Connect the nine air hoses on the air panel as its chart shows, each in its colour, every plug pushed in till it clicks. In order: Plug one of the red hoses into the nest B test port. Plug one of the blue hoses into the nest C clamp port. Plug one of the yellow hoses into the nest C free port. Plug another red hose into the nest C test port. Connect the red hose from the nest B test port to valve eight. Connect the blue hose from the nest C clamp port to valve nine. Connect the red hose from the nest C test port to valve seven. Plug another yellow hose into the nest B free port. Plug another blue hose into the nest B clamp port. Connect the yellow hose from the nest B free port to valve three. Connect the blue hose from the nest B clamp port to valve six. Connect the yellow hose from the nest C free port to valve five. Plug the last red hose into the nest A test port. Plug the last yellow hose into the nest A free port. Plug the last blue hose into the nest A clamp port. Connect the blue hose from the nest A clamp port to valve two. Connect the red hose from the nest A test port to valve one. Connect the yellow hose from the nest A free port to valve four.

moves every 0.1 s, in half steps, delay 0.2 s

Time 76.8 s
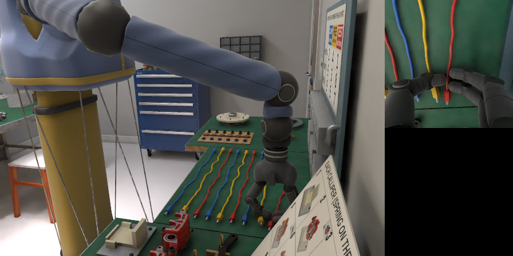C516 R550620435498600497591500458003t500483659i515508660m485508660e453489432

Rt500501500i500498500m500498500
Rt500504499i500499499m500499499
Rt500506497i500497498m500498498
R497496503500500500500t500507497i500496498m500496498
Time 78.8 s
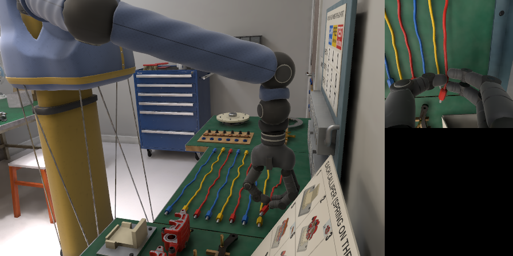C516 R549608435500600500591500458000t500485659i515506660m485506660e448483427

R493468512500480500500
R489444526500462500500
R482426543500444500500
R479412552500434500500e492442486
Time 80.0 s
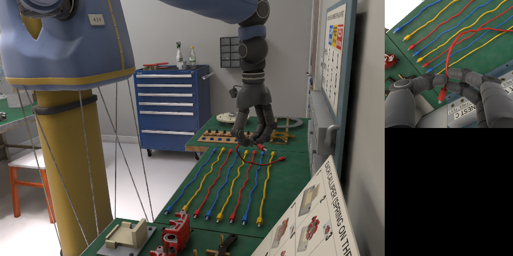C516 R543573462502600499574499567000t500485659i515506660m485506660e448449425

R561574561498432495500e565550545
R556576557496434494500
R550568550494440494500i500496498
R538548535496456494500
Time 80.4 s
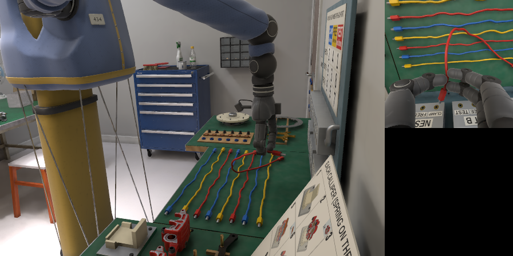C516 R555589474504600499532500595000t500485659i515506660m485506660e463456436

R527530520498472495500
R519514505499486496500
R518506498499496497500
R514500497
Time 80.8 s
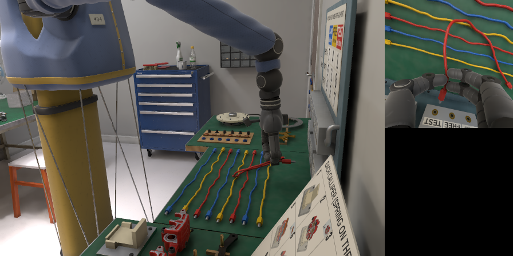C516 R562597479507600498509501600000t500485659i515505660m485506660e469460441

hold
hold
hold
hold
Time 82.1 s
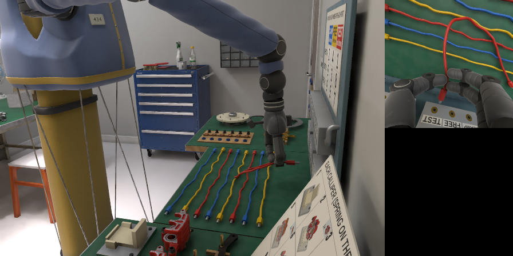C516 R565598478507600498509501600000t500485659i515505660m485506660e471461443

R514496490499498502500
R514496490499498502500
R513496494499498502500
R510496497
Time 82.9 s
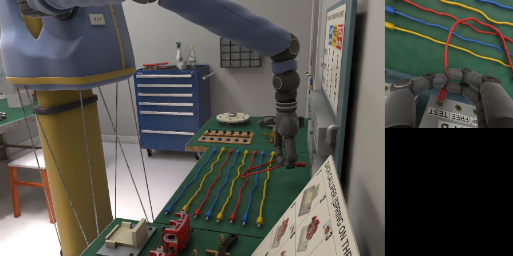C516 R571598474504600499506501600000t500485659i515505660m485506660e474461447

R504496501
hold
hold
R508498501e512504513
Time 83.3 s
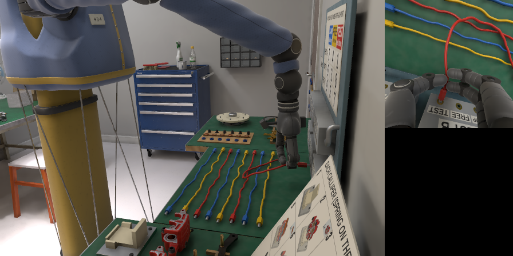C516 R572598473504600499506501600000t500485659i515505660m485506660e475462448

R516498497e515504518
R520496497e520506520
R524494494
R524494492m500495498
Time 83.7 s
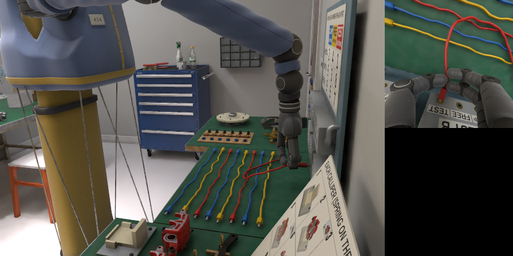C516 R574598473504600499506501600000t500485658i515506660m485506660e477462450

R526496493i500496498
R522496493t500504498
R518496496
hold
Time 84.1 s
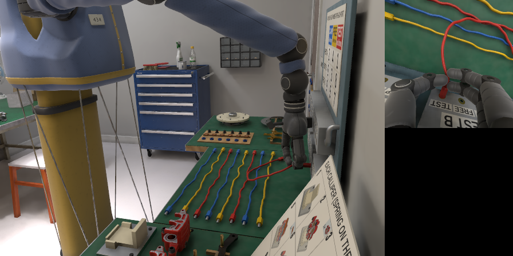C516 R577598472504600499506501600000t500487658i515505660m485507660e479462452

R515494495
Ri500495497
hold
hold
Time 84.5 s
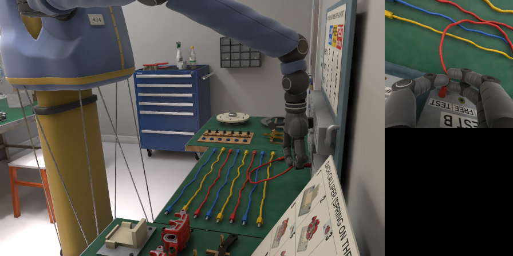C516 R577598472504600499506501600000t500488657i515506661m485507660e479463452

Rt500503499
R508492496
R503492499
R498492499m500494498
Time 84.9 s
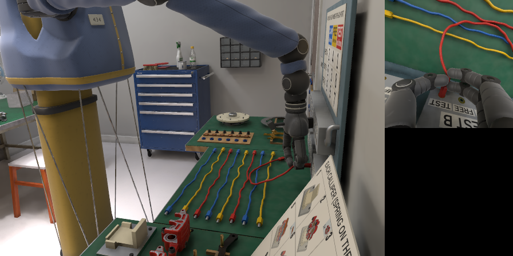C516 R577598472504600499506501600000t500489658i515506661m485506660e479463452

R496494501t500503498
R492494504
R490494505
R490494503
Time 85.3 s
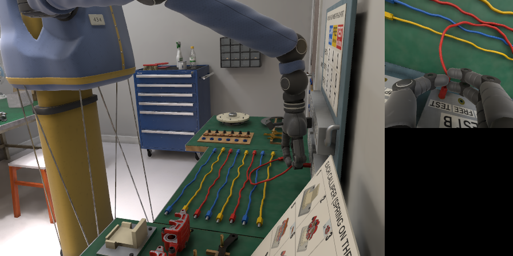C516 R576598472504600499506501600000t500488658i515506661m485506660e477462450

R490494503
R492496504
hold
hold
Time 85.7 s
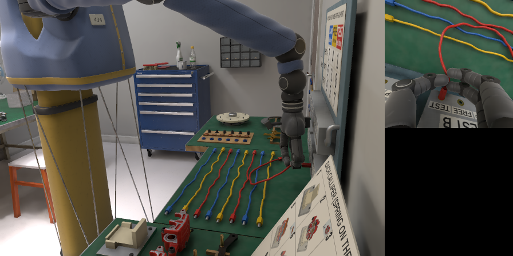C516 R575598473504600499506501600000t500488658i515505661m485506661e477461449

hold
hold
R497494503t500502498i500498497m500497497
R497492501t500495500i500508499m500507499
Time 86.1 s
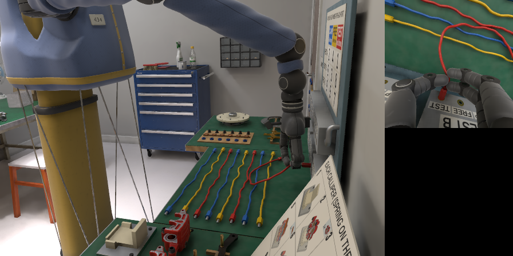C516 R575598473504600499506501600000t500488658i515505661m485506661e477461449

R497488503t500486500i500519499m500518499
R495482502t500484501i500522500m500520499
R494474504t500489501m500515500
R490470505t500495501
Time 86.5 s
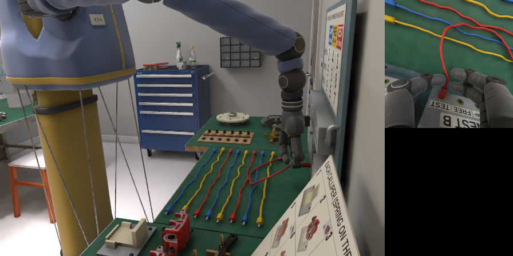C516 R574596473504600499506501600022t500476658i515521660m485520660e476460449

R481460506500506500500
R471456504502516501500
R462470493502536501500
R457490478504554501500
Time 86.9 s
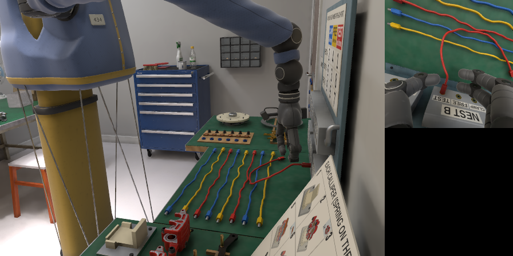C516 R571588473504600499512501599035t500471659i515528660m485528660e472456445

R451506470504564501500
R450514467503566503500e465528468
R449520464503566503500e464526470
R451520465502564501500e457528467
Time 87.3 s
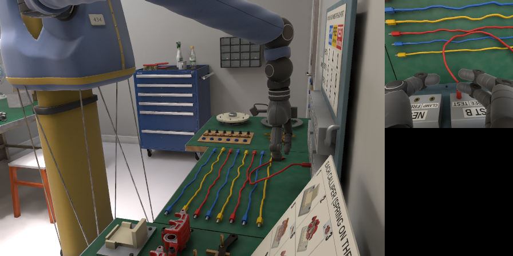C516 R561589467503600499553499585035t500470659i515528660m485528660e463460436

R451522465502564501500
R448528466501564503500
R449528464501564503500
R451530465502564501500
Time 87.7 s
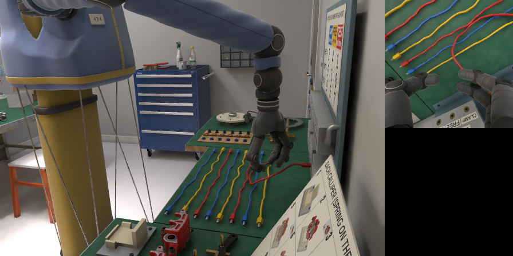C516 R550595459502600499587499550035t500470659i515528660m485528660e454466429

R451530465502564501500e454536475
R451528465502564501500e461530477
R452526468501562503500
R457524472501556503500
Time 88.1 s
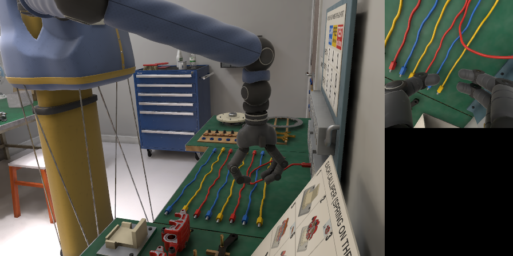C516 R540602450501600500600499504035t500470659i515528660m485528660e443473422

R470516478500542500500
R481512489500526500500
R489502496500512500500
R496498501
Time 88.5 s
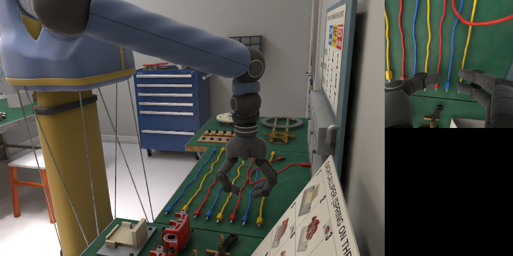C516 R533606445500600500596500472035t500470659i515528660m485528660e437478419

hold
hold
hold
R499508502497502501500t500507499i500492500m500492500
R500520500497504501500i500489500m500490500
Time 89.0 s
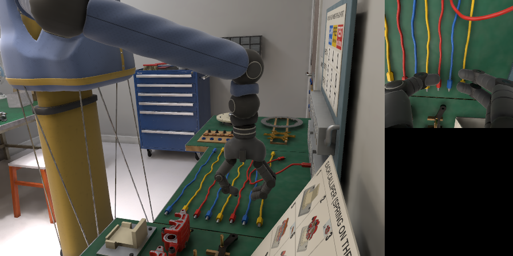C516 R533606445500600500596500470035t500470659i515528660m485528660e436478419

R503532497495506502500i500494500m500495500
R504540495495506502500t500502500i500495500m500496500e525518518
R504540499496504501500t500501500e522520516
R502534501t500502500
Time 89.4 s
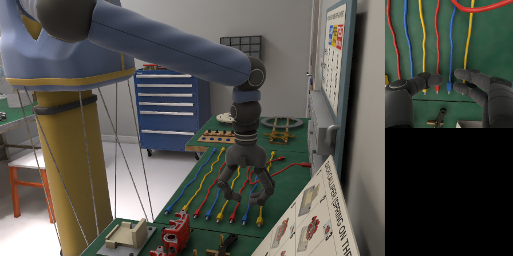C516 R533613444498600498594501467020t500477658i515519660m485520660e440482422

R497524501498502499500t500500501i500500501m500499500
R498512499t500502499i500498499m500497499
R499502502t500503500i500499500m500499500
Rt500503499i500497499m500498499
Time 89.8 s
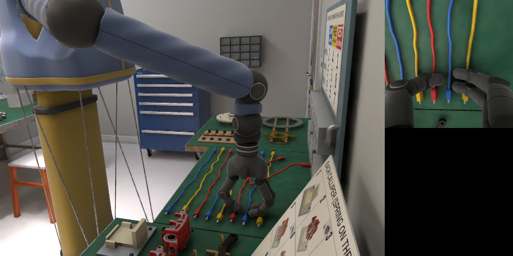C516 R533619443498600497594500466017t500478659i515517660m485518660e441485423

Rt500502500i500501500m500501500
Rt500502500
Rm500501501
hold
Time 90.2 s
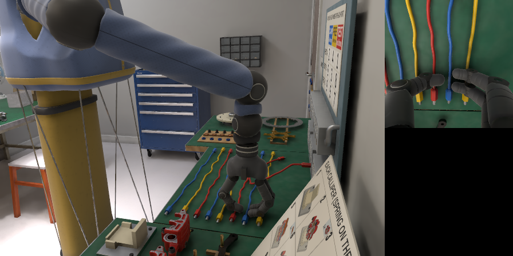C516 R533619443498600496594500466015t500480658i515517660m485517660e441485423

Rt500504500i500497500m500497500
R501500503t500506500i500496500m500495500
R501502503i500496501m500495500
Rt500505500i500496501m500495500
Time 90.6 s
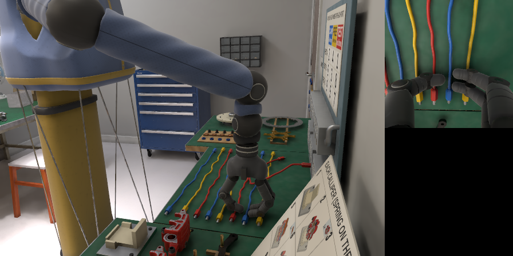C516 R533620443498600496594500466010t500483659i515515660m485516660e441485423

Rt500499500i500495500m500495500
Ri500494500m500494500
Ri500494499m500494499
Ri500494499m500494499
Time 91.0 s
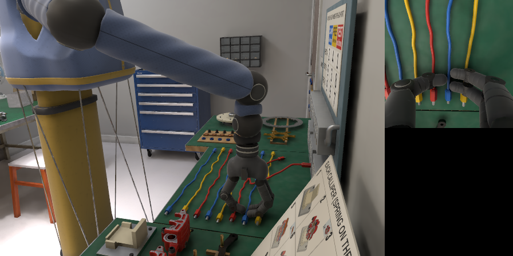C516 R534620443499600496594500465005t500484659i515511661m485511661e441485423

Ri500494499m500494499
Rm500494500
Rt500502499i500499499m500498499
Rt500505498i500497498m500497498
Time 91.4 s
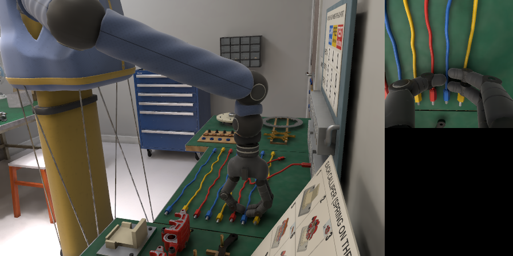C516 R534620443499600496594500465002t500483659i515507661m485507661e441485423

Rt500507497i500496497m500496497
R497498503t500507497i500495497
R497492503
R497480503502500501500
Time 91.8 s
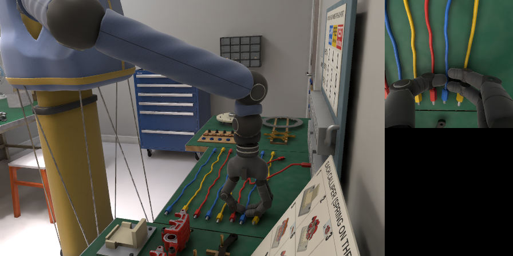C516 R534620443499600496594500466000t500485659i515507660m485507661e441485423

R499468504503500499500m500495497
R499460502503500499500
R497456501503500499500i500495498
R499462502504500499500
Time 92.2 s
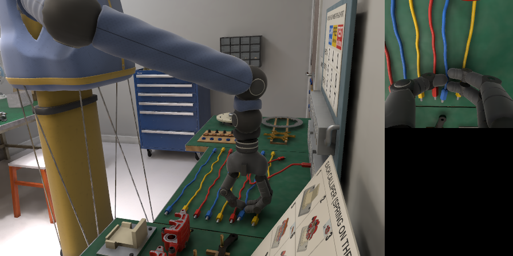C516 R534614443499600498594500465000t500485658i515507660m485507660e439483421

R499472502
R499482502
hold
hold
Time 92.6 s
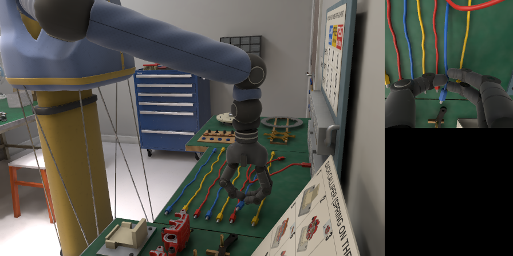C516 R534609443500600500594500465000t500485659i515506660m485507660e437480420

hold
hold
hold
R501496503500490500500e509492503
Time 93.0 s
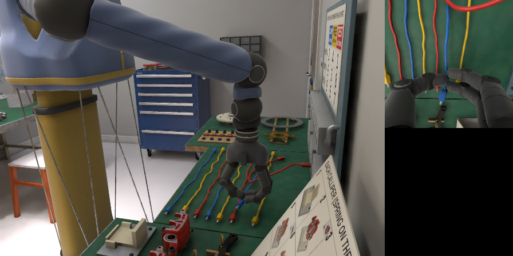C516 R533609443500600500594500465000t500485659i515506660m485506660e437480420

R501494503500478500500e509490503
R503490503500462500500
R502490505500448500500
R507488509500438500500
